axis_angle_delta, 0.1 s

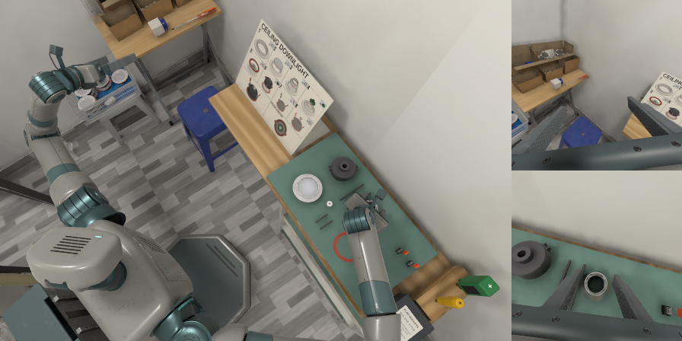R 726 -356 75, 57 -5 -82, -9 -100 0, 68. L 457 574 313, 83 24 -51, 45 -82 34, 128. Base. Camera 312 -281 1141, 20 27 -94, 69 -72 -6

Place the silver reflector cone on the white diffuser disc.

right position: -0.1 -0.1 -1.9
left position: 0.0 0.0 0.0; rotation: 0.43 -0.90 0.10 0.1
base: 0.0 0.0 0.0
